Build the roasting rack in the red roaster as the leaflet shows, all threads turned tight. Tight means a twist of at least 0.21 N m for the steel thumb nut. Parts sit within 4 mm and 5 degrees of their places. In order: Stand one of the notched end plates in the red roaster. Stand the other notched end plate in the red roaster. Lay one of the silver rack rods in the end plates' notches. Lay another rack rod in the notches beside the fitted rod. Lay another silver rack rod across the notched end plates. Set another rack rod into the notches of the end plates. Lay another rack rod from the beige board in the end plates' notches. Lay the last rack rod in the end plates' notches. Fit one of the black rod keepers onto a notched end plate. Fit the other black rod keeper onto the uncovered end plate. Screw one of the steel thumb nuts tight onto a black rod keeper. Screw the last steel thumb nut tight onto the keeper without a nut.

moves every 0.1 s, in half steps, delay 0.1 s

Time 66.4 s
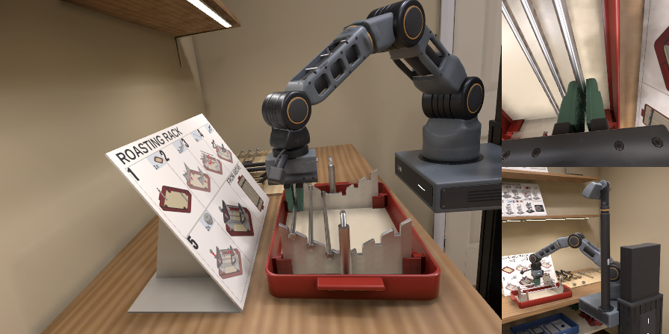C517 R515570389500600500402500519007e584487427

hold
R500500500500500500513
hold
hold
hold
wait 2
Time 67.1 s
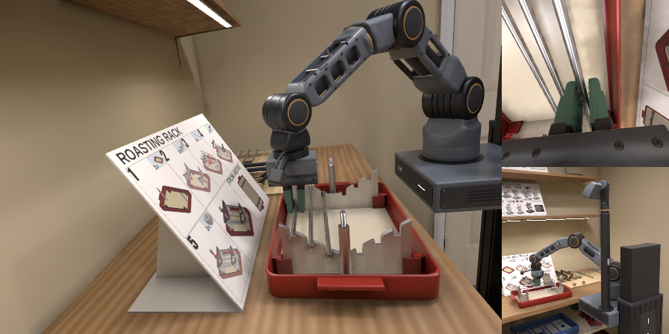C517 R515571389500600501402500519017e584487427

R500492500
R500476500
R499456513501500502500
R495440535
R492442564502500504500
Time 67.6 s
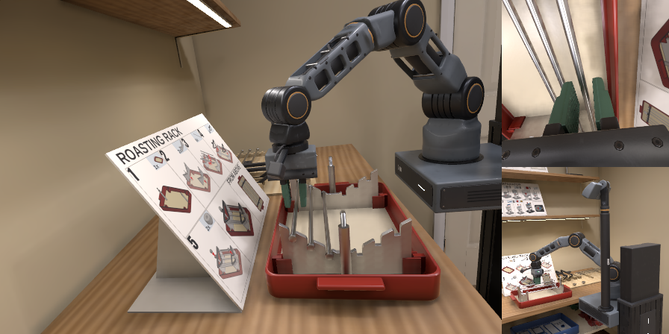C517 R515566389500600501402499519020e585486427

R487456590500498504500
R487472605500498506500
R487482611502498506500
R487490611502498506500
R485496612502500506500
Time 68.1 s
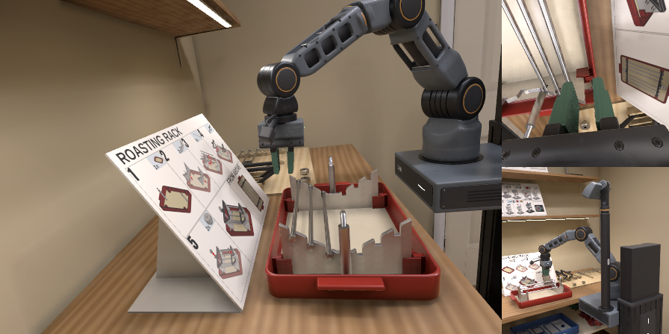C517 R512556412495600501402495517020e589476439

R485500612500500506500
R487502611500498506500
R487504611502498506500
R485506612503500507500
R485508612503500507500
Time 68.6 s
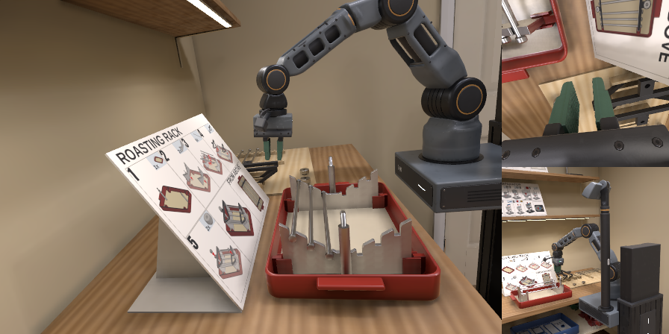C517 R509556441490599502402490516020e591472451

R487510611502498506500
R485512612500498506500
R485514610500500506500
R485514612502500506500
R486514609503500507500
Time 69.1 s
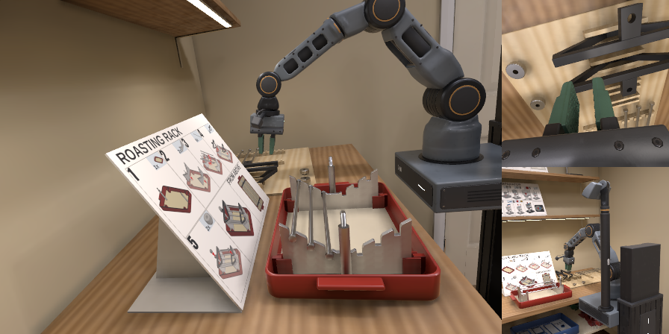C517 R505559471484599502402484515020e590473462

R486516609503498507500
R487516611502498506500
R485518612500500506500
R485520610501500508500
R486520609
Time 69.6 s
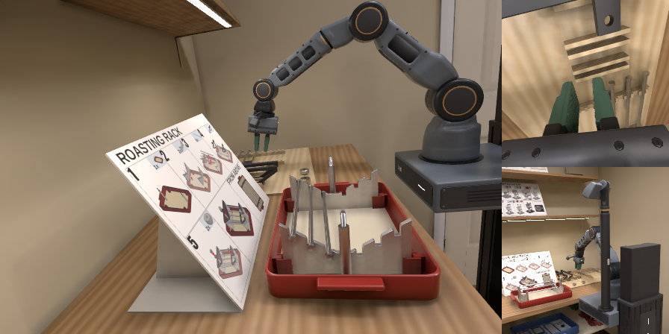C517 R502563499479598503403479514020e586478474

R486520609502500506500
R486524609503500507500
R486526609503498507500
R487528605502498506500
R488528598500500506500
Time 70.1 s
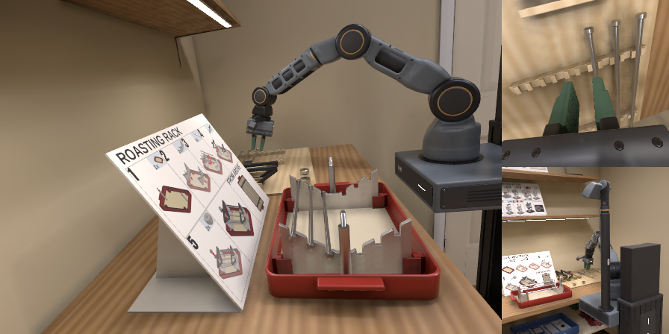C517 R498569528473596504405473513020e581490487

R490528580500500506500
R492524553
R496518528
R497508510
hold
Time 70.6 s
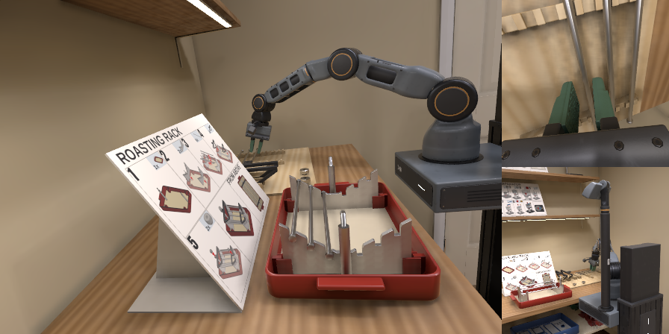C517 R496575546470595504405470512020e578503497

hold
hold
hold
R496516500
R489530500
R487538501
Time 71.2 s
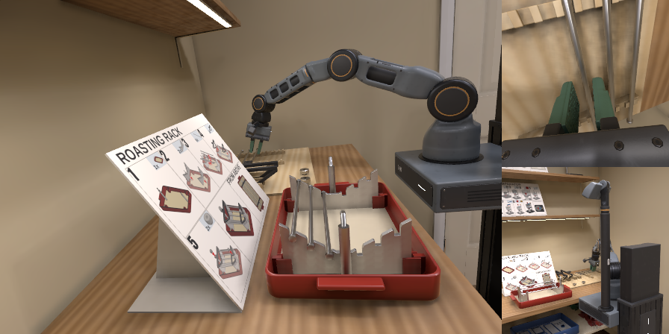C517 R496576546470595504405470512020e578504497

R490532502501500502500
R494520500
hold
hold
hold
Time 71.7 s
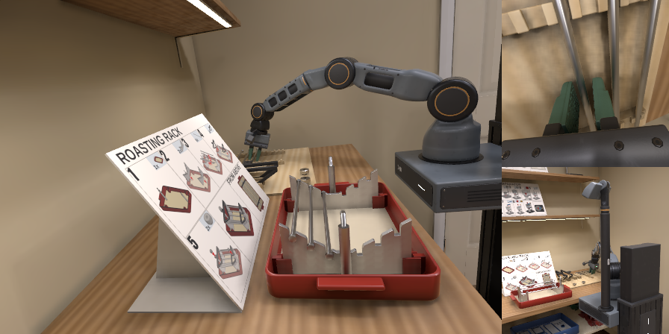C517 R494583546469595504406469512020e576509498

R500500500500500500480
hold
hold
hold
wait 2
R502490499
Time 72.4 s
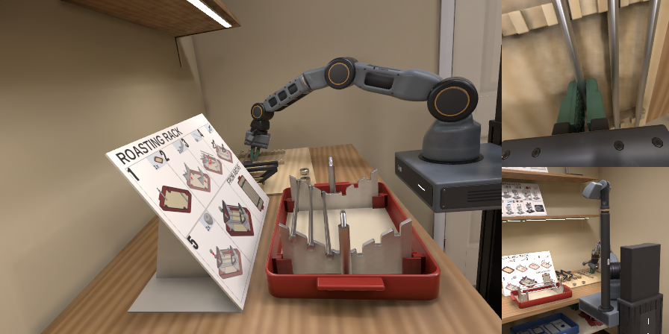C517 R494583546469595504406469512008e576509498

R502476495
R507458475
R515450446501500497500
R523448419500500496500
R528452404500500494500
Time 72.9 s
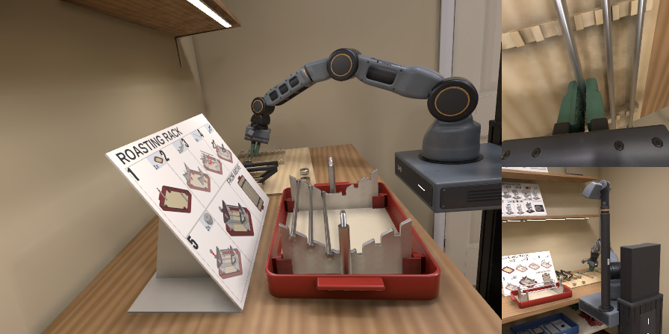C517 R495576541470595505406469512007e578500495

R530456399498500494500
R531460396497500493500
R531464396497502493500
R530466395499502492500
R532468394
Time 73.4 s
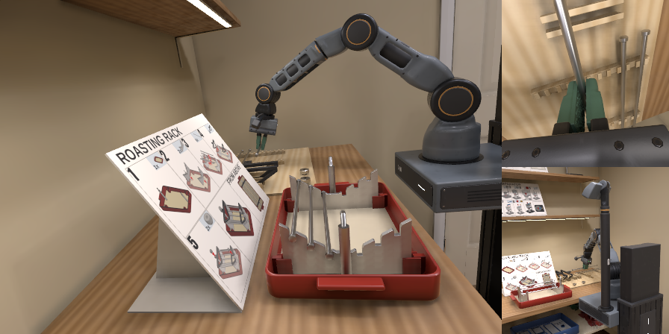C517 R503565515475597504404474513007e586481481

R531468392498500494500
R531470392497500493500
R530470395497500493500
R530472395497502493500
R531472392499502492500
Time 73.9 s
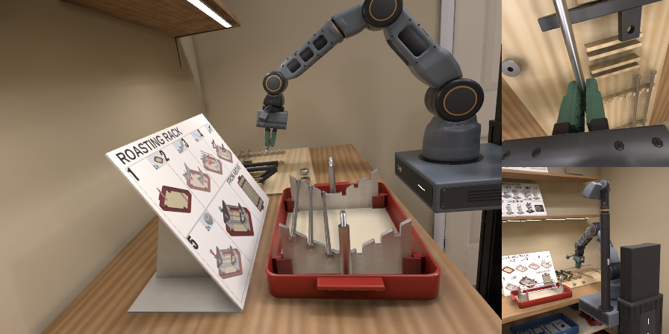C517 R510557488480598503403479514007e595470467

R531476392
R531476392498500494500
R531478392497500493500
R531478390497502493500
R531480390498502494500
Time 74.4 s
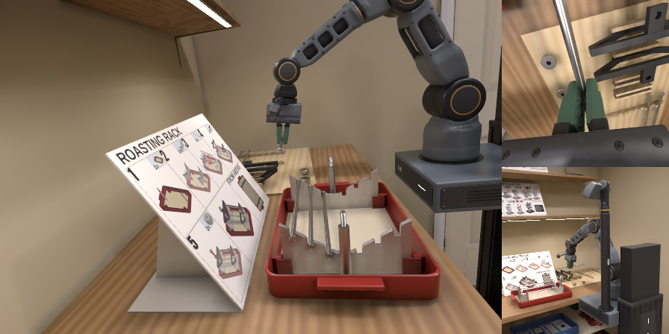C517 R518551460485599503402485515007e603465458

R531482390498500494500
R531484392499500492500
R531486390499502492500
R532488389497502493500
R532492388498500494500
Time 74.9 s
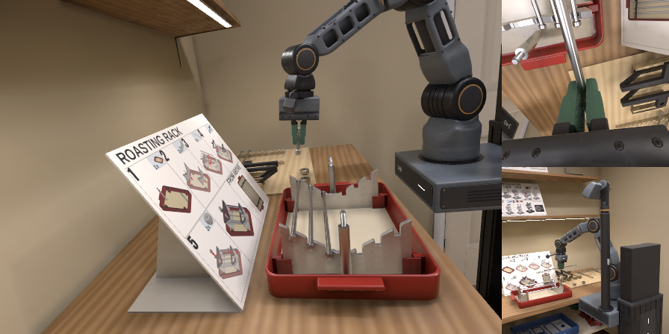C517 R526546432491600503402490517007e607463450

R530498388498500494500
R530504388499500492500
R531510390499502492500
R531520392498502494500
R529540402498500494500
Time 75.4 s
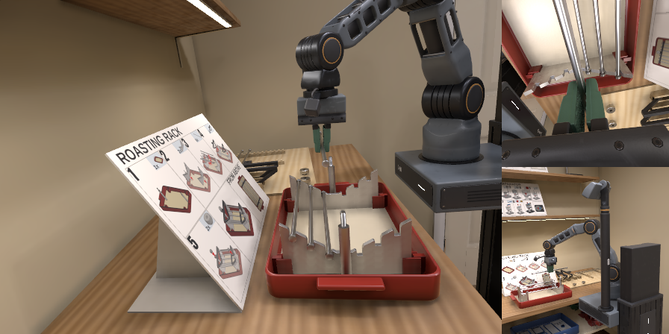C517 R534546403496600502402496518007e606466440

R523564415498500494500
R517582437
R511592463
R505584485
R501564497
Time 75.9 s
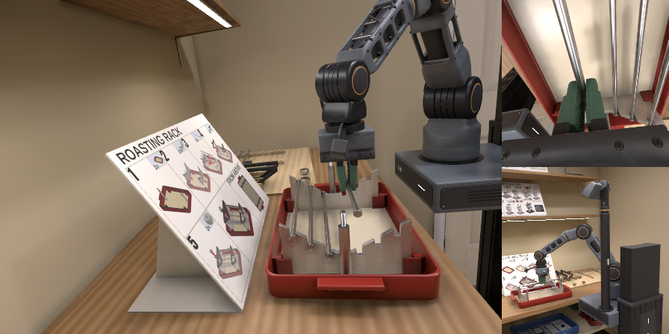C517 R540563384500600501402500518007e600473429

R500536500
hold
hold
hold
R501510502
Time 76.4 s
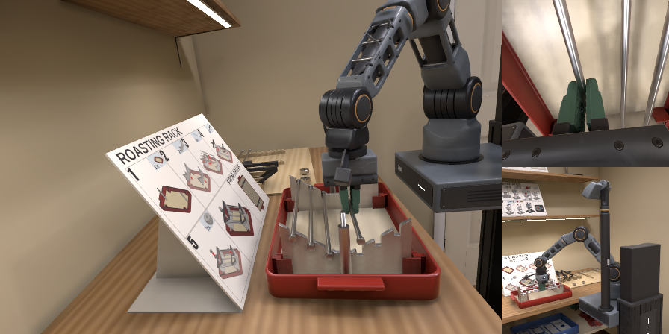C517 R540572383500600501402499518007e597476426

R501518502501502497500
R499524503
R498522501
R500522500
R500518500
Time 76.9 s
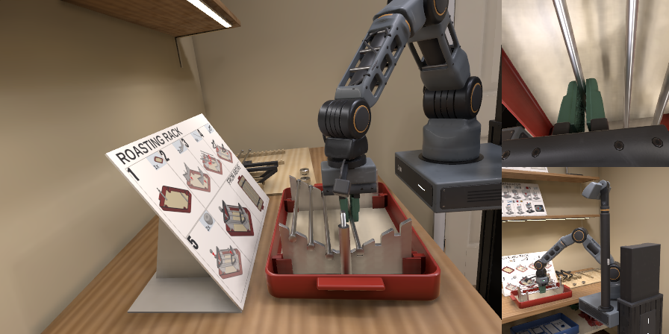C517 R540577383501600501402501519007e596478425

R500510500
hold
hold
R500502500500500500510
R500502500500500500509
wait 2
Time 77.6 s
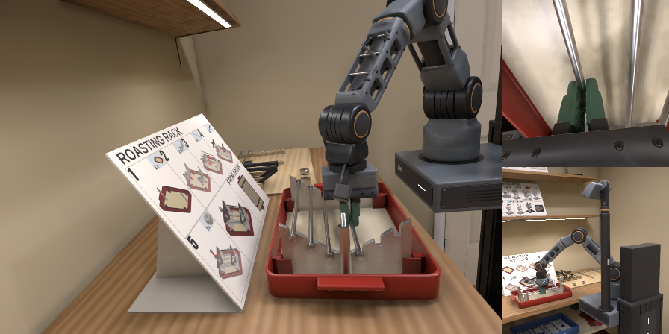C517 R540579383501600501402500519007e595479424

R500496500
R501482502
R498464505501500502500
R492446523
R486436545502500504500
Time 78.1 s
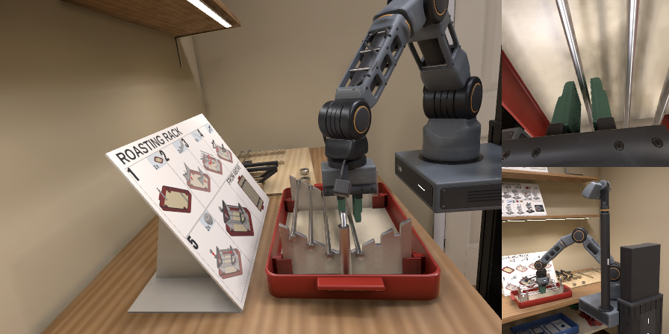C517 R540576384500600501402500519016e596477425

R476444573500498506500
R469456593501498508500
R467470604502500510500
R466476607502500510500
R466484607502498510500
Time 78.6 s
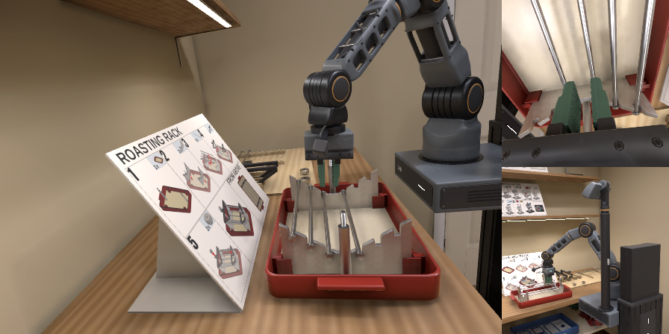C517 R534563403494600501402494518016e601469437

R464488608502498510500
R465492609502498510500
R465494609502500510500
R465496609502500510500
R464498608505500511500
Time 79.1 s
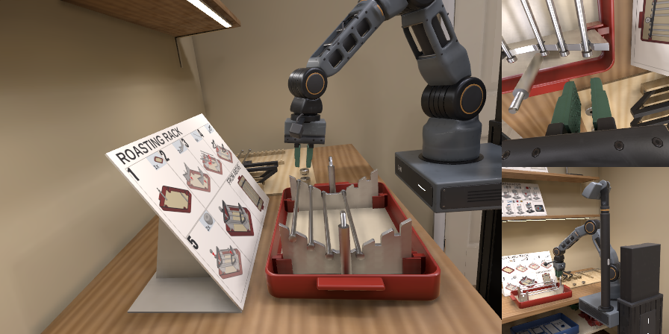C517 R525560431486599502403485517016e603466448

R464500608505498511500
R464502608502498510500
R463502610502498510500
R463504610502500510500
R464504608503500512500
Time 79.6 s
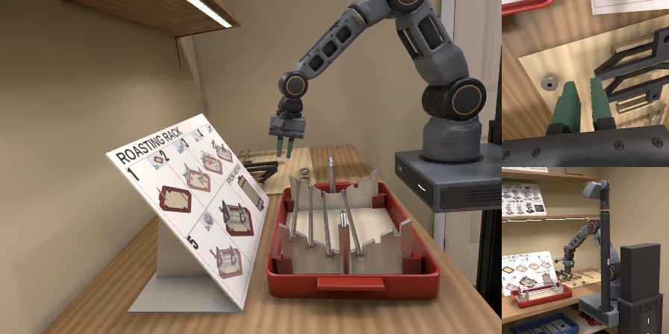C517 R516560460477597503404477515016e600466457

R464506608503500512500
R465508609502500510500
R465510609502500510500
R464510608502498510500
R464510608505498511500
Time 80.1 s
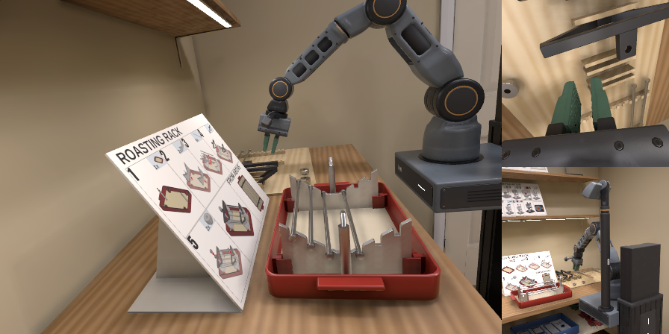C517 R507562488468595504406468514016e594471468

R464512608505500511500
R464514608502500510500
R464516608502500510500
R464518608502498510500
R465522605502498510500
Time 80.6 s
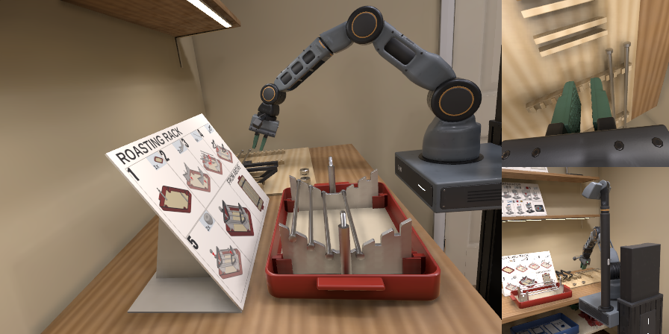C517 R498565516460591506409460513016e587480481

R465524605502500510500
R467530598502500510500
R471532588502500510500
R479532560501500508500
R486528534
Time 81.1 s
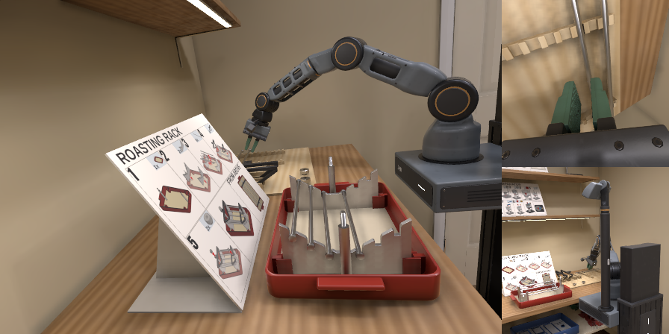C517 R490572543453588506413452511016e580497495

R492516512
R497506503
hold
hold
hold
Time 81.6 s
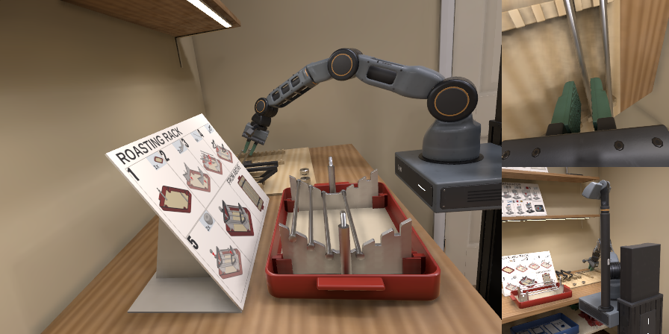C517 R489576547451587507414450511016e578503498

hold
R492514501
R484528502
R479536502
R481530501
R489518500
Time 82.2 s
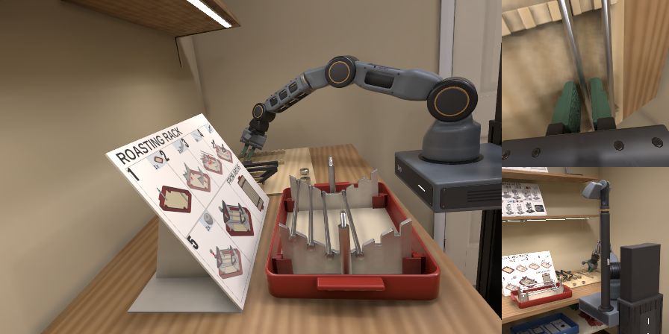C517 R486581548451587507414451511016e576508498

hold
hold
hold
R500500500500500500484
hold
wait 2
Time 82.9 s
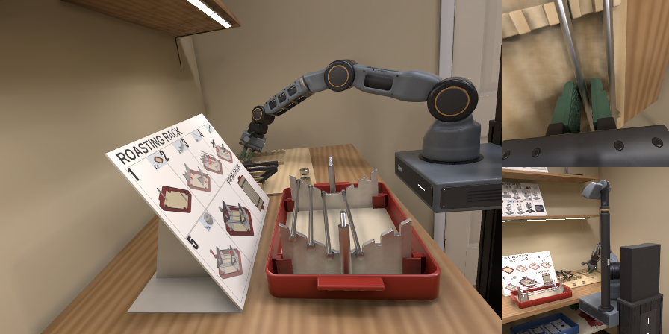C517 R485583548451587507414450511013e575511499

hold
hold
R500496500
R501482497
R503464492
R512448467501500497500
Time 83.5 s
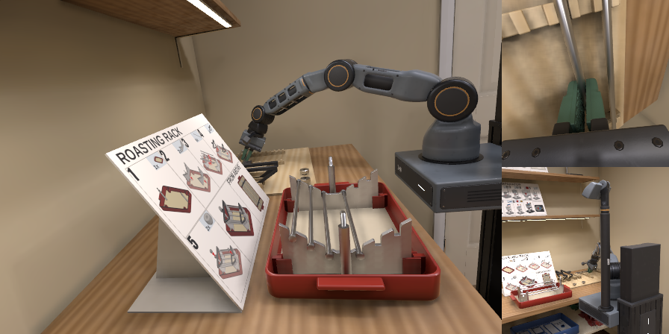C517 R485582547451587507414451511007e575510498

R523440441500500494500
R531440418499500492500
R536446408497500493500
R537454401496500491500
R538458398498502490500
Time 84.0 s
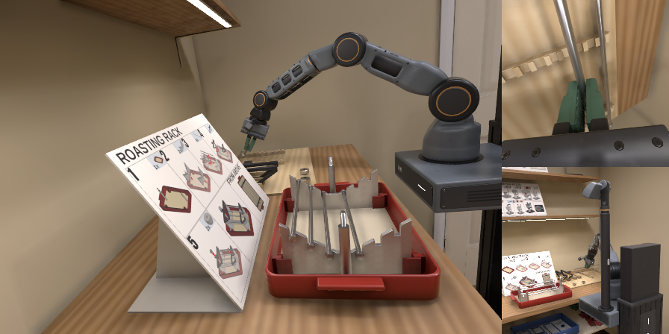C517 R490568532455589507412454512007e581491489

R540464397498502490500
R540466397498500490500
R542468396497500488500
R541470395497500488500
R541472395498500490500
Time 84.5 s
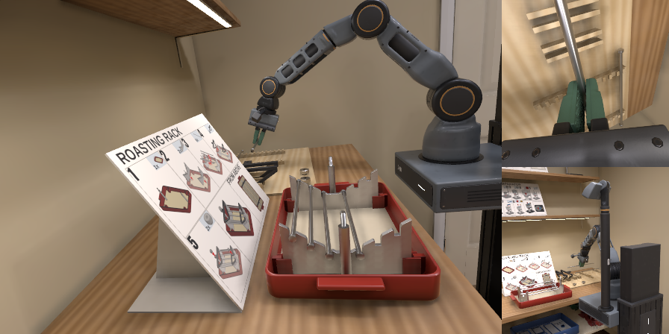C517 R500558506462592506409462513007e591475475

R539474395498500490500
R541476395498502490500
R540478393498502490500
R540480393496500491500
R540482393495500489500
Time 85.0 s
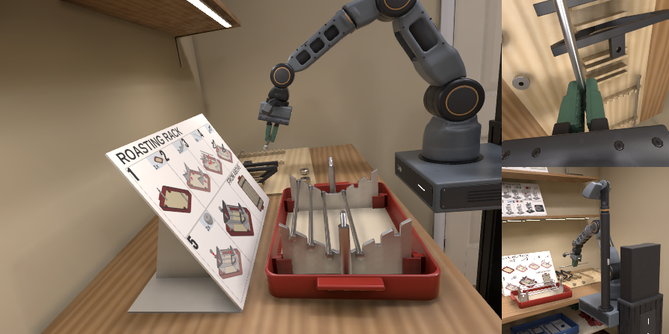C517 R511551478470595505406470515007e601466463

R540484393497500488500
R542484392498500490500
R542486392498502490500
R542488392498502490500
R540492391497500488500
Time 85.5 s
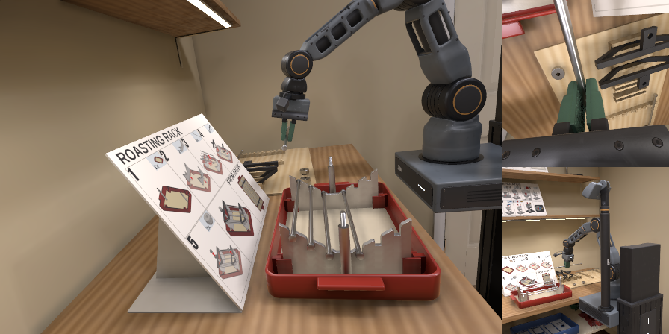C517 R521547451478598504404478516007e609462455

R540494393498500490500
R542498392498500490500
R541500390498502490500
R541504390497502488500
R542510392495500489500
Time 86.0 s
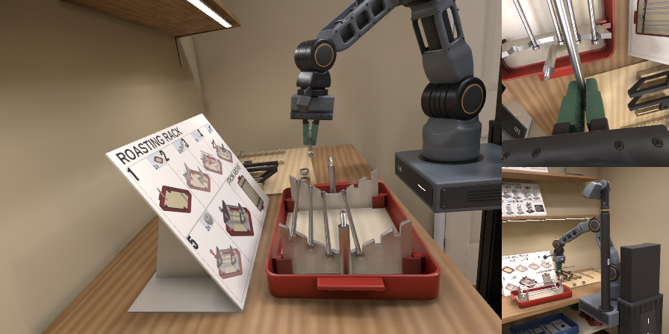C517 R532546423487599503402487517007e612462448

R540516393496500491500
R540524393498500490500
R537534396498502490500
R536548403498502490500
R530564421497500493500
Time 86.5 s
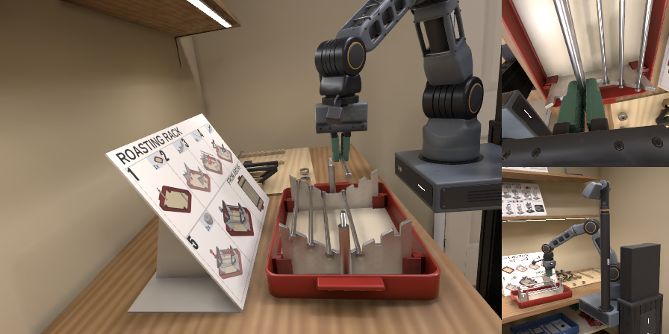C517 R542551395496600502402496518007e608465438

R523572441498500494500
R514564466
R507546484
R502524495
R500508500
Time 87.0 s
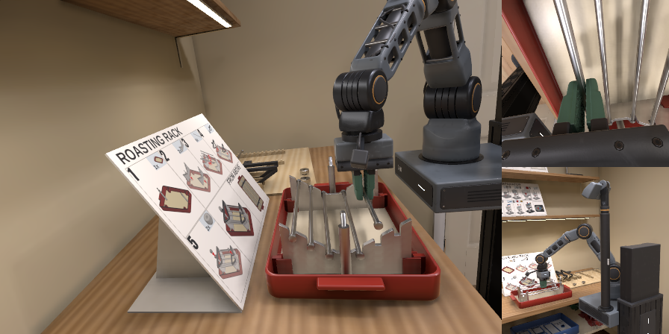C517 R547566382500600501402500518007e603472428

hold
hold
R501508502
R501518502502500499500
R501526502
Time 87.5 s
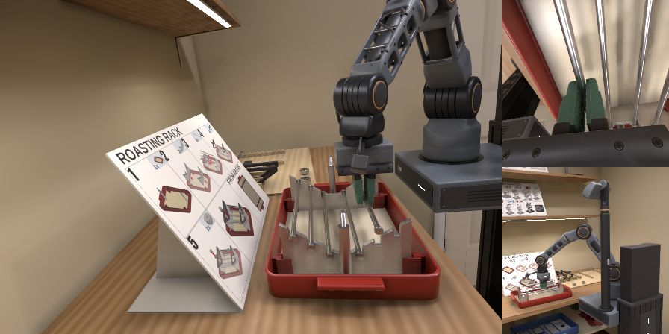C517 R547568382500600500402500518007e602472428

R500524500
R500520500
R500516500
R500510500
hold
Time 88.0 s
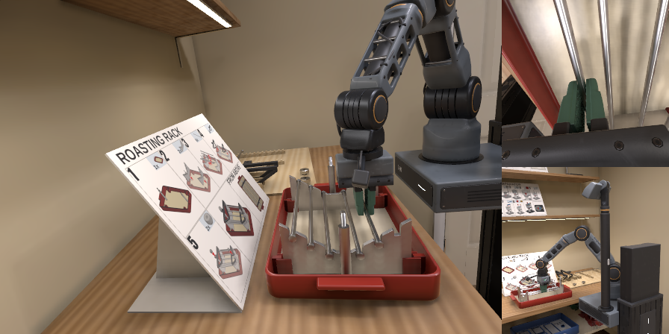C517 R547574382500600501402500519007e600474426

R501500502
hold
R501500502500500500510
R500500500500500500509
hold
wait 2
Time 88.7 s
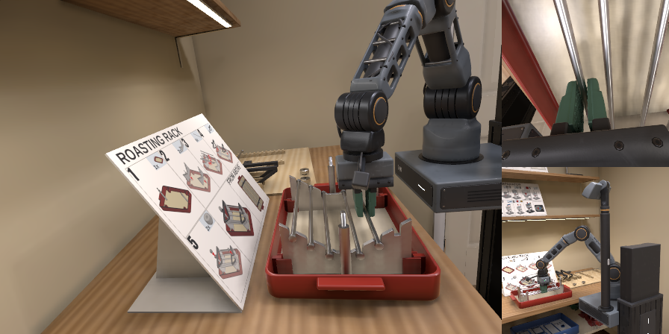C517 R547574382500600501402500518014e600474426

hold
R500498500
R500484500
R499464503
R492442516501500502500
R482430535502500504500
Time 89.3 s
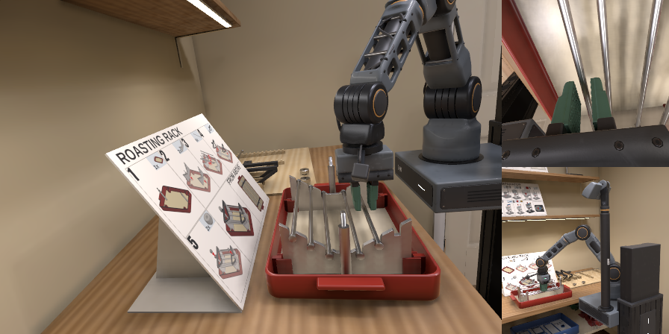C517 R547569382500600501402500518016e601473427

R472434563500498506500
R463448584501498508500
R456464598502498510500
R453476601502500510500
R454486605502500510500
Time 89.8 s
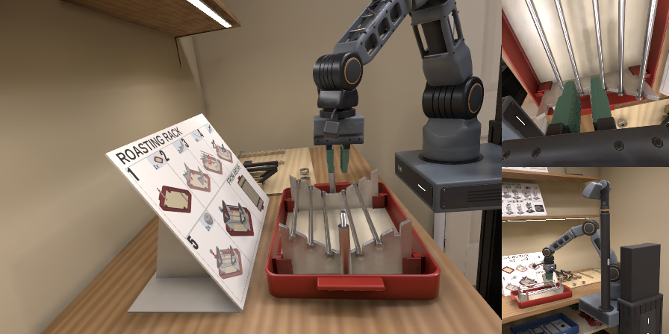C517 R538556402493600502402493517016e606466438

R454492605502500510500
R453498606504498509500
R452500604504498509500
R452502604502498510500
R452504604502500510500
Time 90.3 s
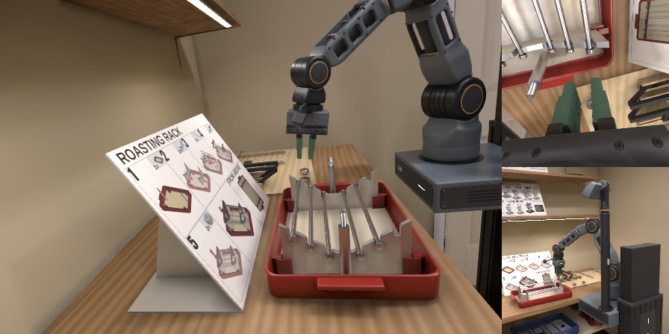C517 R526554429485599503403485516016e606464447

R453508606503500512500
R452510604503500512500
R454512603502498510500
R452512604502498510500
R452514604502500510500
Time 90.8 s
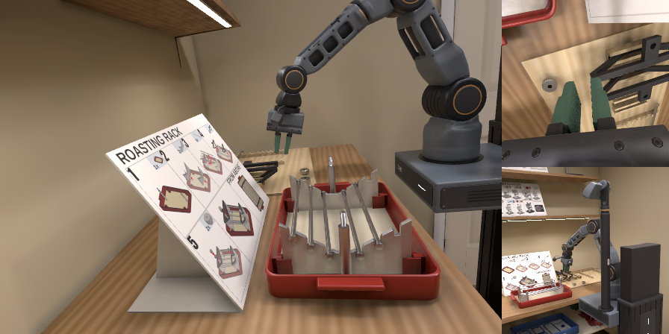C517 R514556456476597504404476515016e601466455

R452514604503500512500
R452518604503500512500
R452518604502500510500
R452518604502498510500
R452520604503498512500
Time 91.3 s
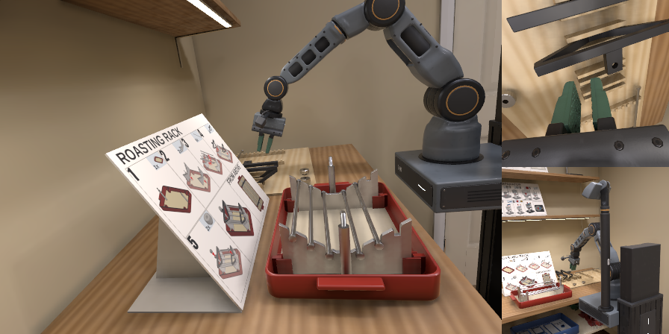C517 R502560483468595505407467514016e593471465

R454522603503500512500
R454522603502500510500
R451524602502500510500
R451526602502500510500
R453528601503498512500
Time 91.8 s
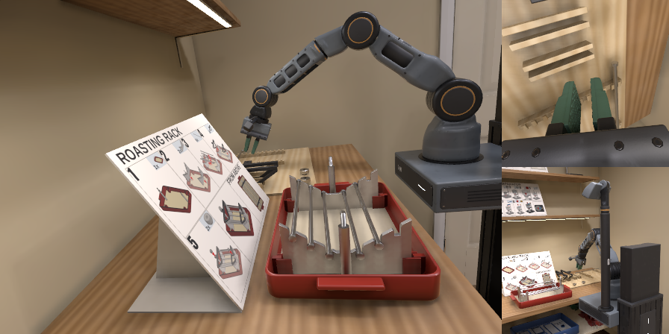C517 R490566510459591506410459513016e583482477

R455528601503498512500
R457530595502500510500
R460532586501500508500
R469530562500500506500
R481526538502500506500
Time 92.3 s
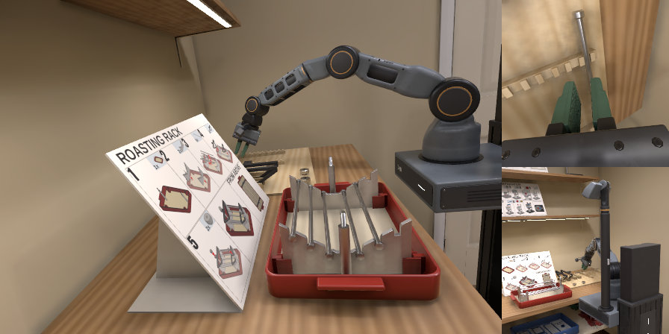C517 R480573535452588506413452511016e575501491

R490514517
hold
hold
hold
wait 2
R491514499
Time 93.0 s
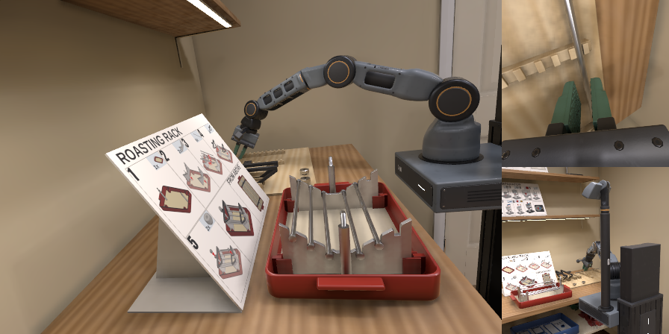C517 R478576538451587507414450511016e573507493

R483528501
R479536502
R484530502
R492518501
hold
